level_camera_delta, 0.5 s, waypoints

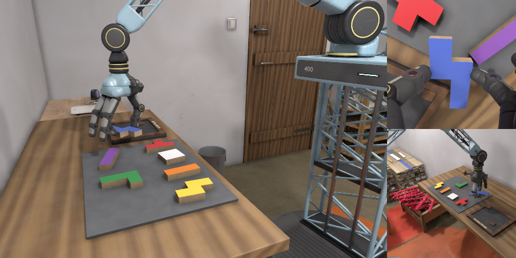R -235 270 869, -1 100 -1, -65 -2 -76, 58, tips 0 -42 176, 30 95 176, 0 39 178, -30 95 176. Camera 357, 0 31 95, 100 2 0

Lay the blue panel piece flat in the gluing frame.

R464519626501548500486t500511498i500500500m500484497r500500500
